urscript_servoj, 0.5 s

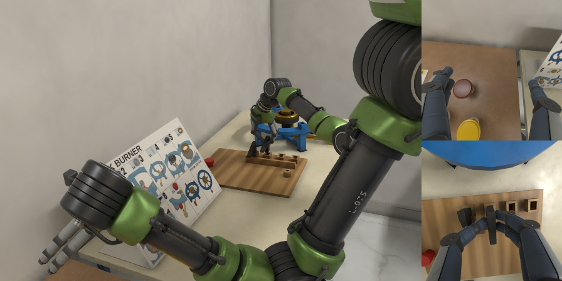R joints 30 18 92 13 -74 144, 567 -497 95, -4 -18 -98, -100 -5 5, 8, tips 0 -14 145, 12 12 147, -12 11 147. L joints 35 20 114 62 -111 76, 591 399 286, 67 0 -74, 0 -100 0, 126, tips 0 75 145, 12 -74 147, -12 -74 147. Torso joints 688. Base. Camera 75 784 719, 46 -79 -41, -88 -47 -8
servoj([0.5158, 0.3158, 1.6139, 0.2202, -1.2964, 2.5215]) # right
rq_move(238) # right
set_thumb([0.000, -0.014, 0.145]) # right
set_index([0.012, 0.012, 0.147]) # right
set_middle([-0.012, 0.011, 0.147]) # right
servoj([0.6084, 0.3520, 1.9941, 1.0739, -1.9374, 1.3181]) # left
rq_move(0) # left
set_thumb([0.000, 0.075, 0.145]) # left
set_index([0.012, -0.074, 0.147]) # left
set_middle([-0.012, -0.074, 0.147]) # left
set_torso([0.688])
set_base([0.000, 0.000, 0.0000])

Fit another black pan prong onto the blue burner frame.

servoj([0.6631, 0.4765, 1.6369, 0.1666, -1.4716, 2.6300]) # right
rq_move(255) # right
set_thumb([0.000, 0.004, 0.137]) # right
set_index([0.012, -0.002, 0.141]) # right
set_middle([-0.012, -0.003, 0.141]) # right
set_base([0.000, 0.000, 0.0001])
